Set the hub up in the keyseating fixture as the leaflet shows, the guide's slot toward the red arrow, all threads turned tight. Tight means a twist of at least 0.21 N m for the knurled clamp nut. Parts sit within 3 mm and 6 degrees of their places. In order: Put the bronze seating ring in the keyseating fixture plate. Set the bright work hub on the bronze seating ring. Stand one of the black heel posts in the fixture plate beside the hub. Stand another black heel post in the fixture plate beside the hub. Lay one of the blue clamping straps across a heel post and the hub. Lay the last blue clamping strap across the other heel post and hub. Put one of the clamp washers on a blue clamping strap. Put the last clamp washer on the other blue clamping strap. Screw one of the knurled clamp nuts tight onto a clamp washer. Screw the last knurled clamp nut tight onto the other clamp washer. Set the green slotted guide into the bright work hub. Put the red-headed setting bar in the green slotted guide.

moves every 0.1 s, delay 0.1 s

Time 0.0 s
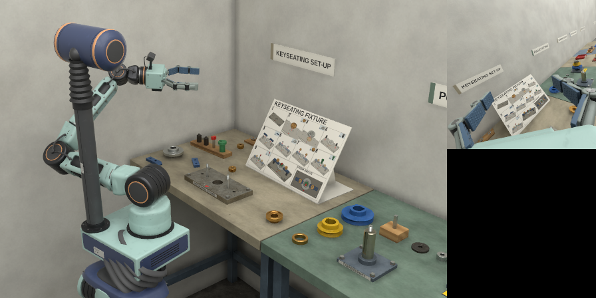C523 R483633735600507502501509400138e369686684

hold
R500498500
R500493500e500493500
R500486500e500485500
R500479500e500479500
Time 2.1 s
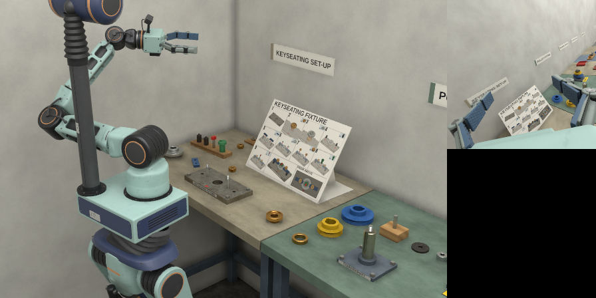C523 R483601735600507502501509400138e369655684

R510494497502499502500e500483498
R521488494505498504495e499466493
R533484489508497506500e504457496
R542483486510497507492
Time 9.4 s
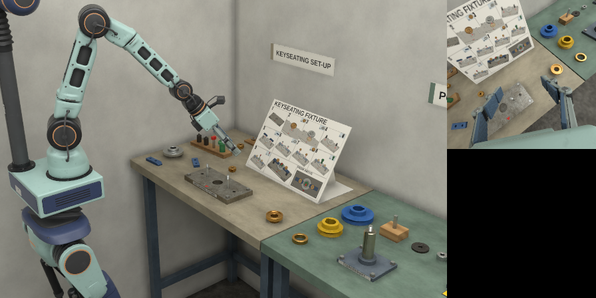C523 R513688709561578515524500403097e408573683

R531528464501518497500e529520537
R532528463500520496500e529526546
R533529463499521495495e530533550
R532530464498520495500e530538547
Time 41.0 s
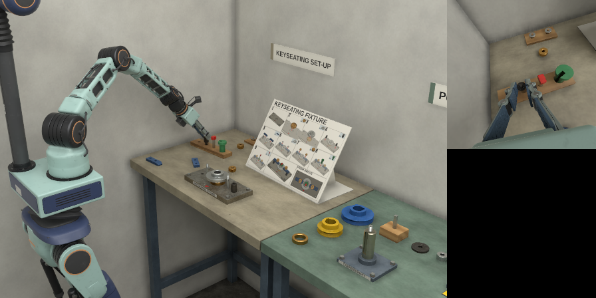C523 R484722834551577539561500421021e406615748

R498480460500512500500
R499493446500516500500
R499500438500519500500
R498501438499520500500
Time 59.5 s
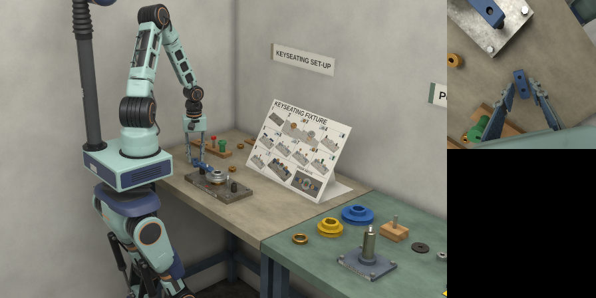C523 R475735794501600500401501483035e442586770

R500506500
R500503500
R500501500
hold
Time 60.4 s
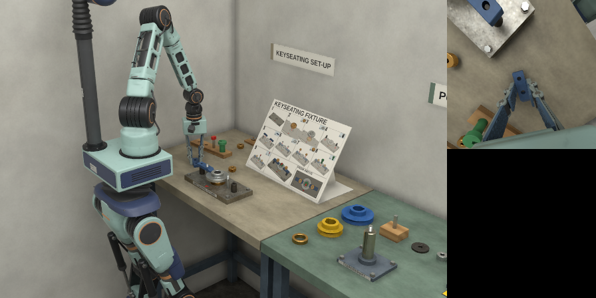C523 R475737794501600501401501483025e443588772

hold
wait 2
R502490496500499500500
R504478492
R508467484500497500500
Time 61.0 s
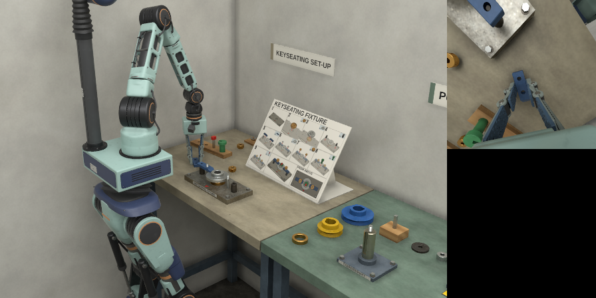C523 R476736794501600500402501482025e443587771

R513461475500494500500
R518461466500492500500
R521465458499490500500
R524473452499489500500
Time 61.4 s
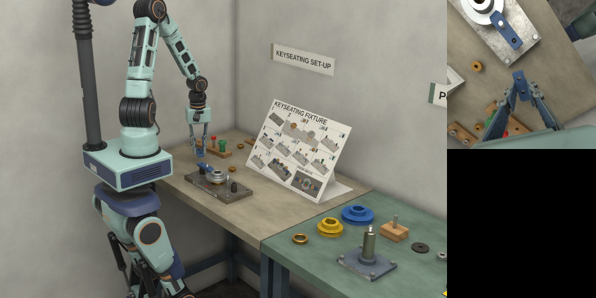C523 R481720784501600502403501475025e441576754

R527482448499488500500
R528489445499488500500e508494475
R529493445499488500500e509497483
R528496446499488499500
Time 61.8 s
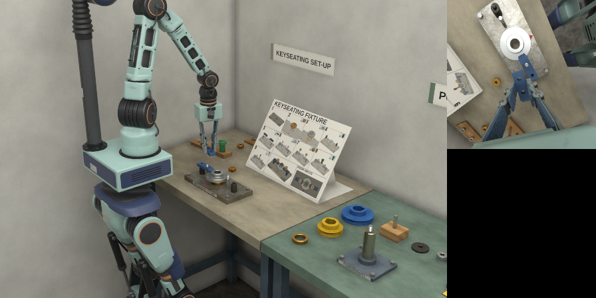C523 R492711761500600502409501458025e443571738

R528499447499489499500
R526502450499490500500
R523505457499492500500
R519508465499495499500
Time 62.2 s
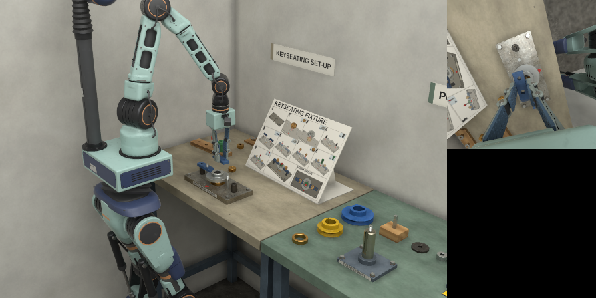C523 R505710736500600502418501443025e452571733

R516510471499496499500
R511511480
R507510488
R503506495
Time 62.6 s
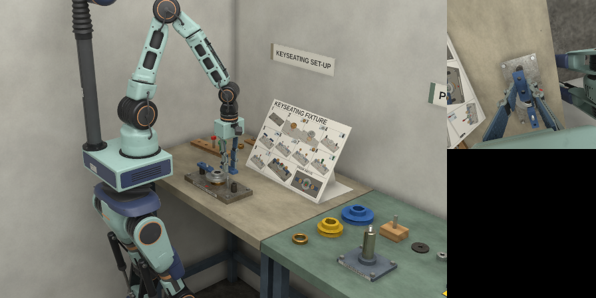C523 R511714726500600501421501439025e458574733

hold
hold
R500499500
hold
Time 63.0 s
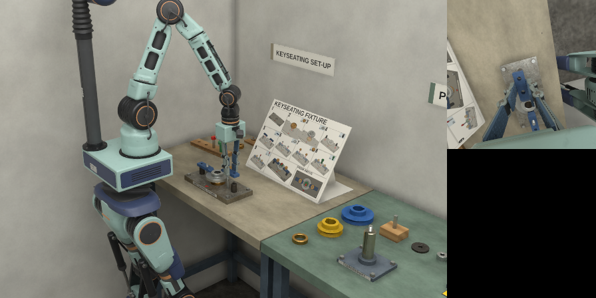C523 R511716724501600501421501439025e460574734

R500501500500499500500
R499503500
R499503501
R500503501
R500504500
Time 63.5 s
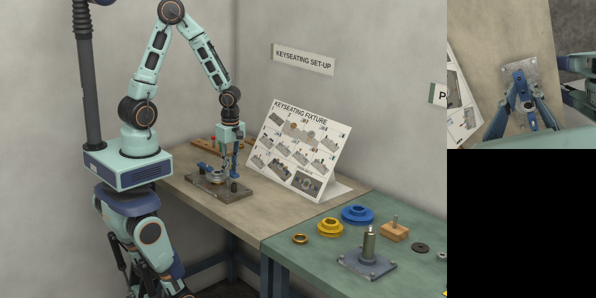C523 R511717724501600501422501438025e462575734

R500505500
R500504500
R500504500
R500505500
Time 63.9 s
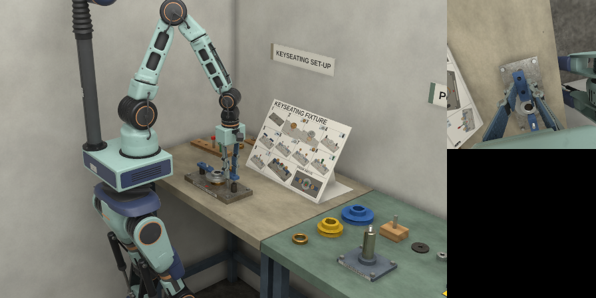C523 R511719724501600501422501438025e463576735

R500505500
R500504500
R499504500
R499505500
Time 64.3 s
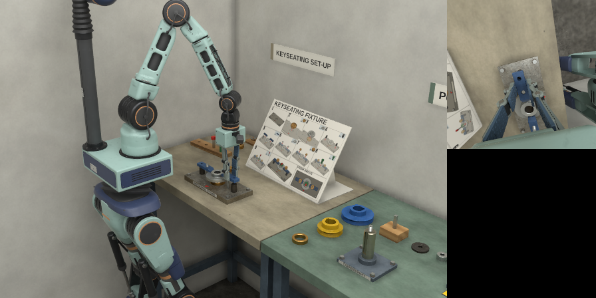C523 R511721724501600501422501438025e465577735

R500505500e504503504
R500504500
R500505500
hold
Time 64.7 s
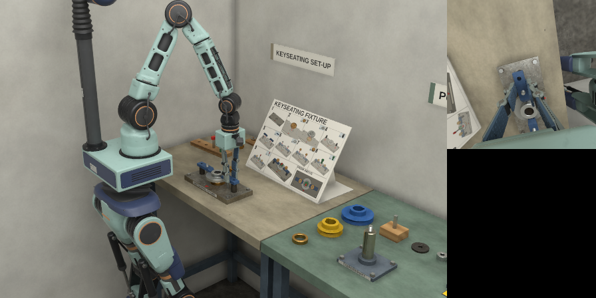C523 R511723725501600501421501438025e467578736

hold
R500500500
hold
R500500500500500500510
R500500500500500500508
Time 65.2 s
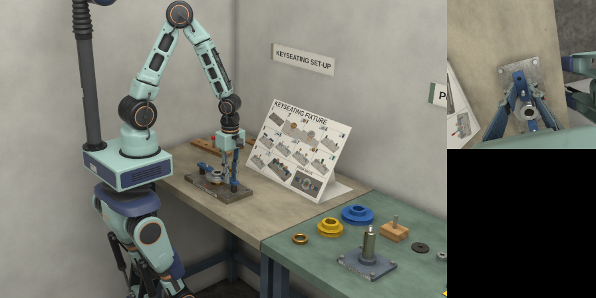C523 R511724724501600501422501438026e468578736

hold
hold
hold
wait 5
R501491502
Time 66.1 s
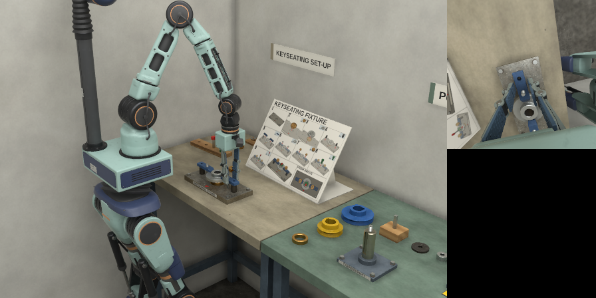C523 R511724724501600501422501438033e468578736

R502481508
R504476522
R507477537
R511479548500500500500
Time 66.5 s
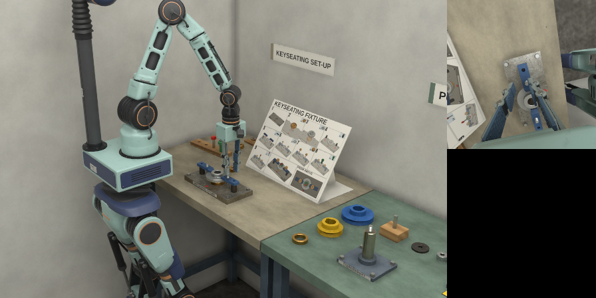C523 R512716731501600501421501438033e461575737

R512483554
R512488557501500499500e493505521
R512492559e497508525
R512496559e501510526
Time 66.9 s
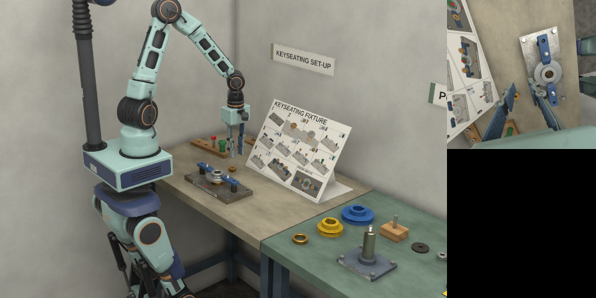C523 R518709758502600501421502438033e456577747

R513499559501500499500e504513527
R513501559e504515528
R512501559502500499500e505517528
R512501559e505518528
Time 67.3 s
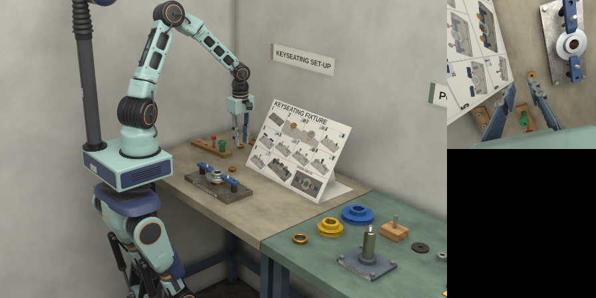C523 R524709784503600502421503438033e457583760

R512501559502500499500e506520528
R513502558
R513503559
R512505559502500499500
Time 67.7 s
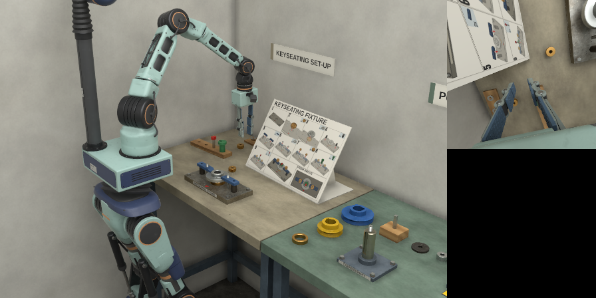C523 R528709807503600503421504438033e460591769

R512508558502500498500
R512514555
R512519554e512543527
R511522548
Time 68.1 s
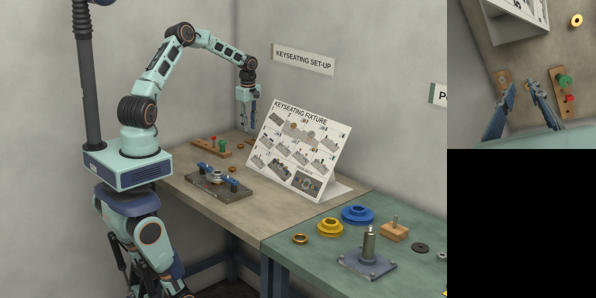C523 R534715835504600503421505438033e466611784

R509522540
R508521532502500499500
R507518525
R505515518
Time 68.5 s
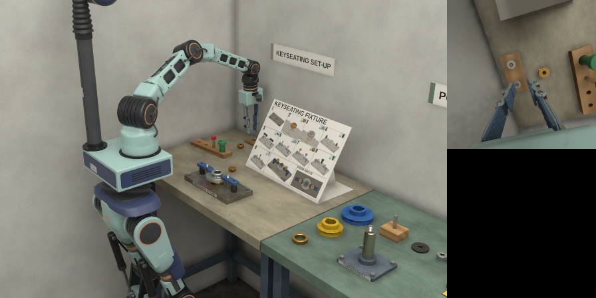C523 R537723848504600504422506438033e471624790

R504512511
R502507505501500499500
hold
hold
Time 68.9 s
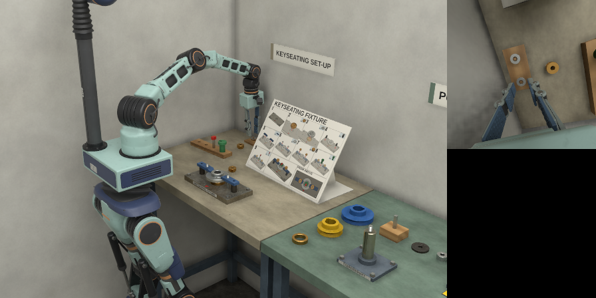C523 R538728853505600505422507438033e473632791

hold
hold
R501505501
R501509502
R501511502
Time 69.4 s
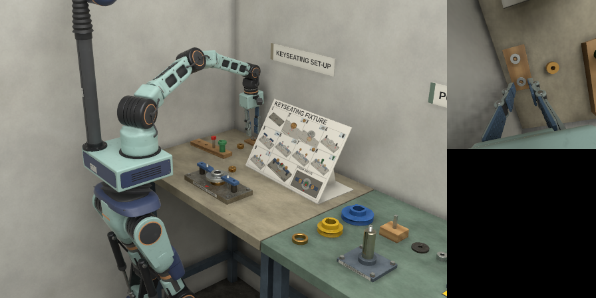C523 R538728853505600505422507438033e473633791

R501510501
R501508500
R500506500
R500504500
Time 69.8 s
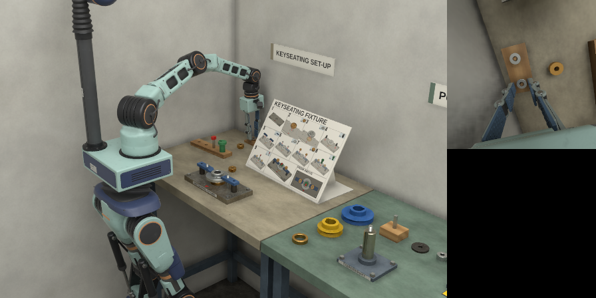C523 R538733853505600505422507438033e474636792

hold
hold
R500499500500500500481
hold
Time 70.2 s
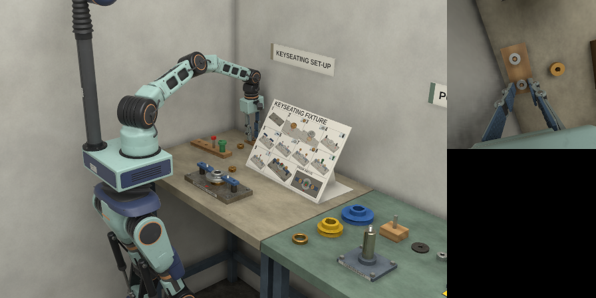C523 R538733853505600505422507438033e474636792

hold
hold
hold
hold
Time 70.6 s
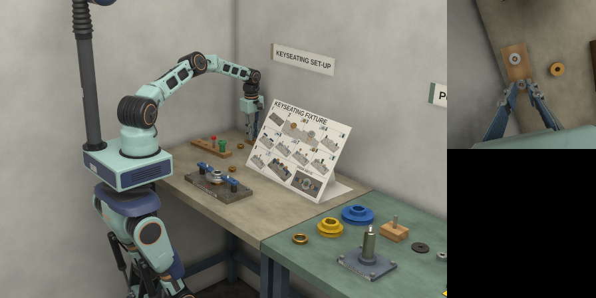C523 R538733853505600505422507438025e474636792

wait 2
R498490497500501500500
R496480492500503500500
R491470481500512500500
R485468470499522500500e473455495
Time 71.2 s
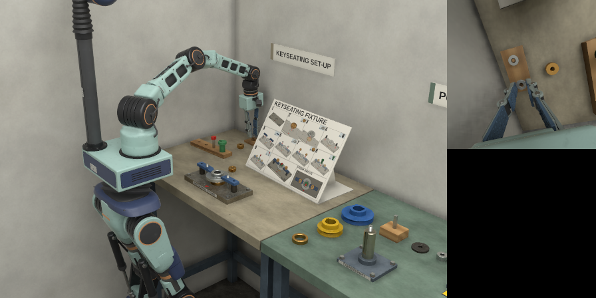C523 R537728851506600505419508442025e473631791

R480467460499533500500e466452493
R477470455499541501500e464456490
R477476452499545501500e465464490
R476484450499548501500e466471491
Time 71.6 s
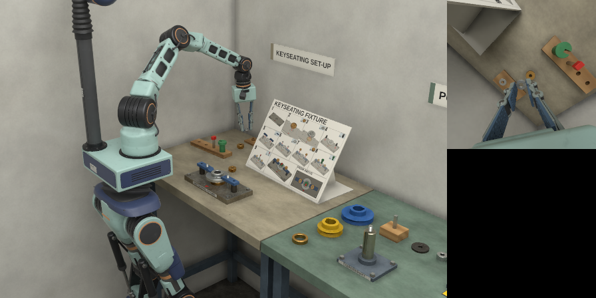C523 R527713831507600502400507499025e455606786

R476490450498550501500e468478492
R477494452498550501500e472484494
R477497454499551501500e474488495
R478498455499550501500e476491496
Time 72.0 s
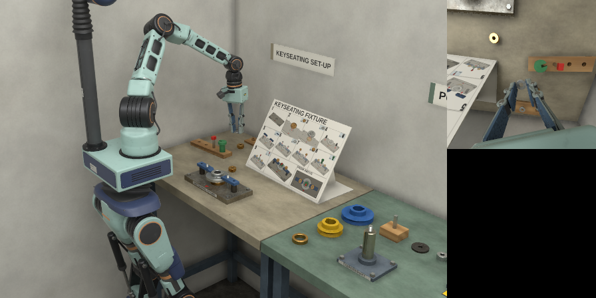C523 R518710812506600497421507560025e445599783

R478498454498550501500e477493496
R477498453498550501500e479493496
R477498453499550500500e480493495
R476499452499550500500e481494495
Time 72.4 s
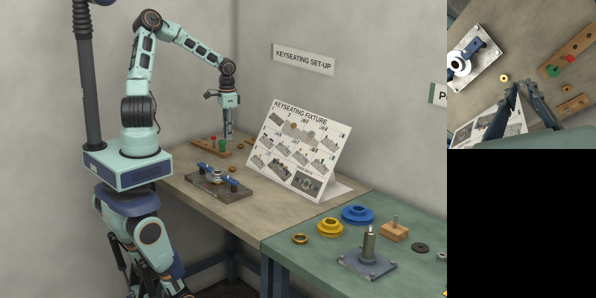C523 R507709789501600494493506600025e432593779

R475501449499548501500e483496495
R475503449499545501500e486497496
R477506453499539501500
R480509458499532500500
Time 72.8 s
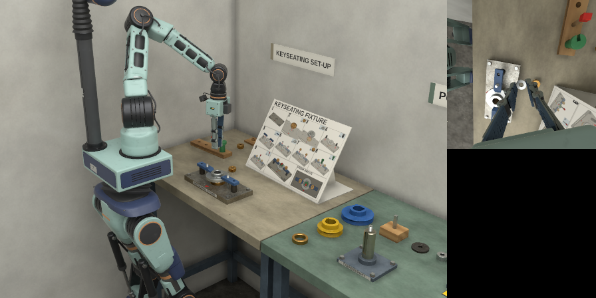C523 R496710767496600495557506582025e427591777

R483510465498524500500
R486509472499517500500
R491509481499510501500
R495509488499505501500
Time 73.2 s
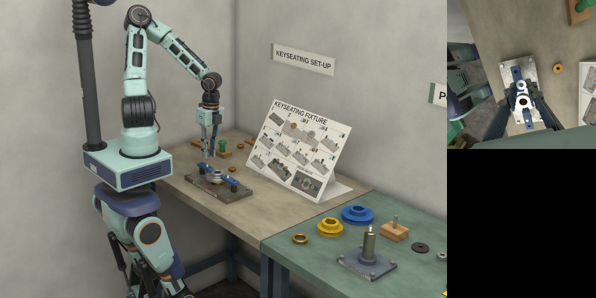C523 R490714755494600496578507563025e427590776

R498506495
hold
hold
R500500500
hold
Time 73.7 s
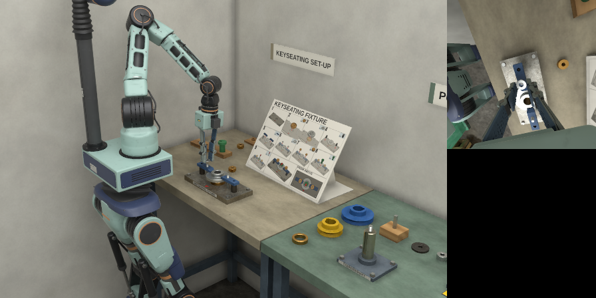C523 R489716753494600495578508562025e428591777

R501502499
R501504498
R501505498
R500505499e502504504
R500505499
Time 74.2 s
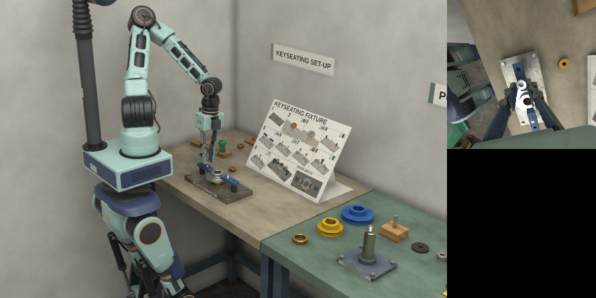C523 R489718753494600495578508562025e430591777

R501505500
R501505500
R500505500
R500506500
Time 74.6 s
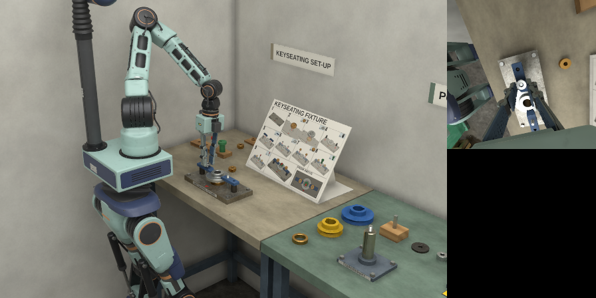C523 R490720753494600495578508562025e431592779

R500505500
R500503500
hold
hold
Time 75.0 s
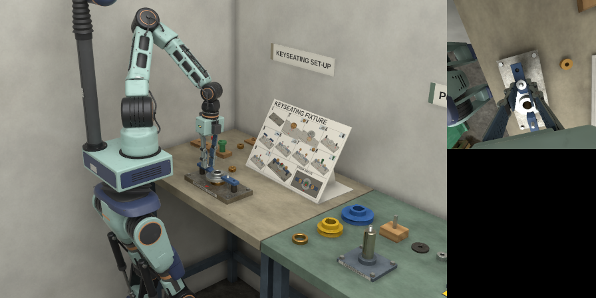C523 R490722753494600495578508562025e433593779

R500501500500500500510
R500500500500500500509
hold
hold
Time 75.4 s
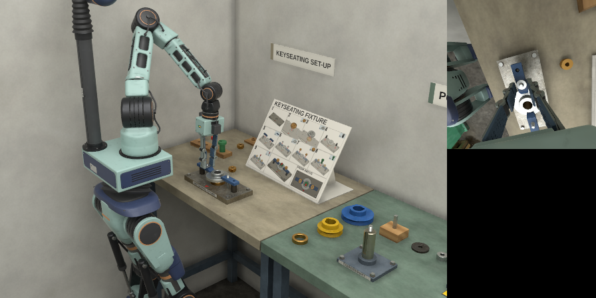C523 R489722753494600496578508562034e433593779

hold
hold
R503492504
R507485511
R514484522500500499500
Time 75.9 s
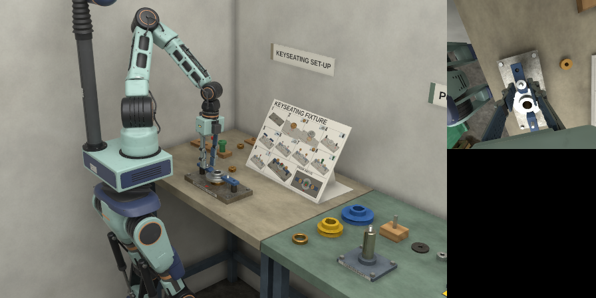C523 R491719754494600496578507562034e431592778

R522486533501500499500e495508508
R528489542501500499500e501513513
R532491547501500498500e507515515
R533495548502500498500e511516515
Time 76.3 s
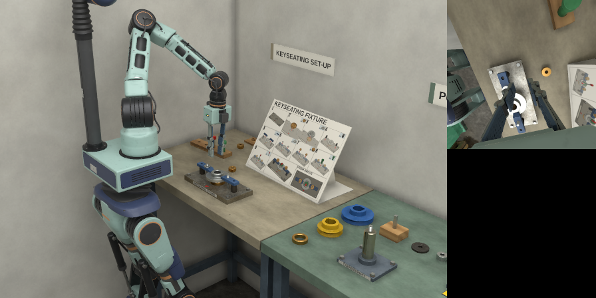C523 R501714769496600496578506562034e431597784

R532498548502500498500e513518514
R533500549502500497500e515519514
R533501549503500497500e517520514
R533502549503500497500e519521513
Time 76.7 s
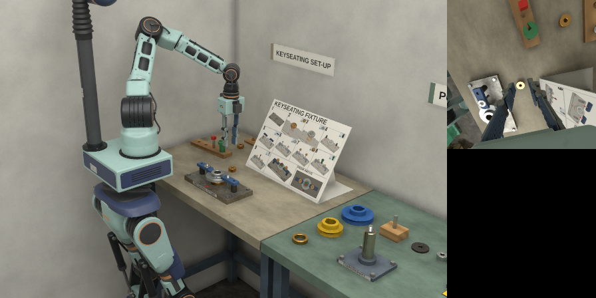C523 R513713788498600497579503562034e435604789

R533503550503500497500e521523512
R533503549503500497500e522524510
R533505548503500497500e525525509
R532508547503500497500e527527508
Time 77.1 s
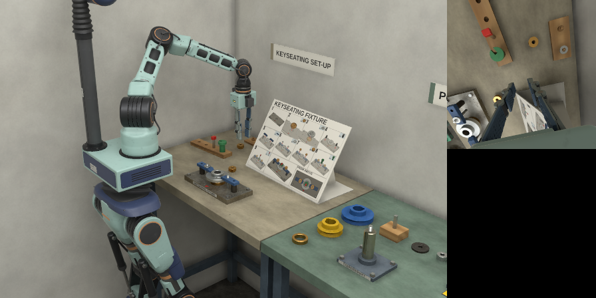C523 R529714812502600500579498562034e447618795

R531512545503500497500e528529506
R527516540e528530504
R524518534503500498500e526529502
R520518528
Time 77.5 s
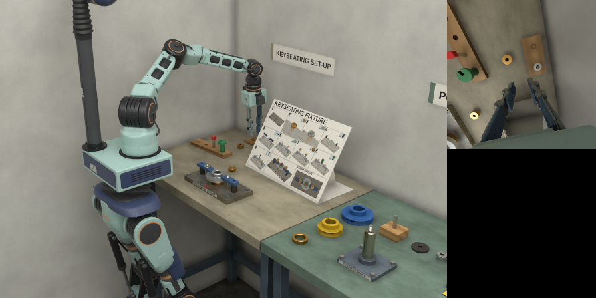C523 R540718829504600502578496562034e457628797

R515516522
R511513515
R508512509
R504507504
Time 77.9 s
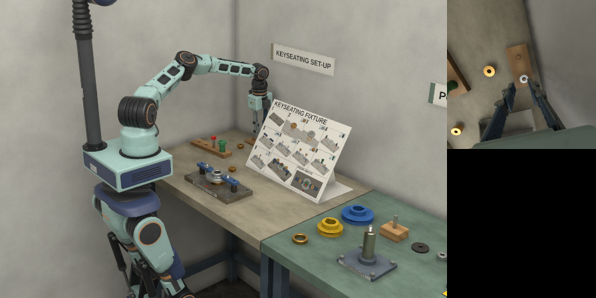C523 R547726838505600503578494562034e467639796

R501502502501500499500
hold
hold
R500505500
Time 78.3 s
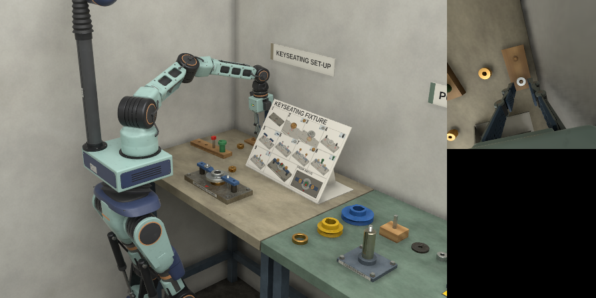C523 R548727840506600504578493562034e467640796

R500510500
R501512500
R501510500
R501508500
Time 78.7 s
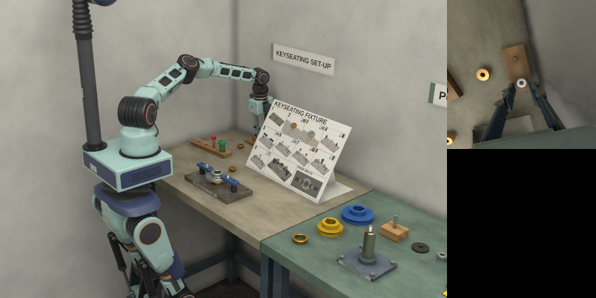C523 R548731840506600504578493562034e468642797

R500506500
R500503500
R500501500
R500500500500500500481
